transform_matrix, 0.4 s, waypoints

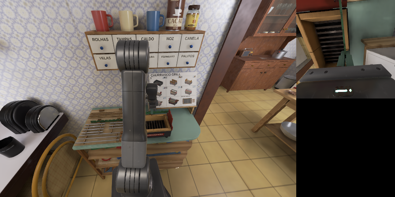R 479 -184 159, 0 0 -100, 99 -15 0, 4. Base. Camera -84 -21 749, 77 -18 -61, -23 -97 0
matrix: 0.146 0.989 0.003 0.479 0.989 -0.146 -0.002 -0.184 -0.002 0.003 -1.000 0.159; gripper: 0.004
base: 0.000 0.000 0.000

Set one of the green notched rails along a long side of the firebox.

matrix: 0.146 0.989 0.003 0.478 0.989 -0.146 -0.002 -0.184 -0.002 0.004 -1.000 0.142; gripper: 0.000
